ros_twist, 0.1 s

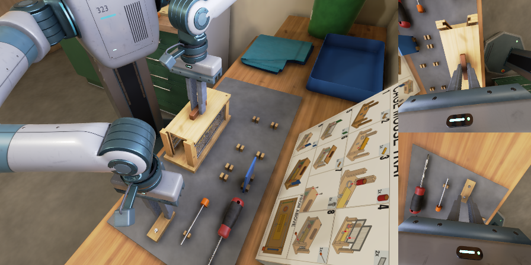R 675 -240 857, 0 0 -100, -81 -59 0, 21. L 518 3 938, 0 0 -100, -93 -36 0, 15. Base. Camera 904 -269 1362, -55 38 -75, 63 78 -7

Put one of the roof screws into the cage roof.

right_twist: {linear: {x: 0.000, y: 0.006, z: -0.003}, angular: {x: 0.00, y: 0.00, z: 0.00}}
right_gripper: {position: 0.021}
left_twist: {linear: {x: 0.002, y: 0.007, z: -0.003}, angular: {x: 0.00, y: 0.00, z: 0.00}}
left_gripper: {position: 0.000}
cmd_vel: {linear: {x: 0.000, y: 0.000}, angular: {z: 0.00}}
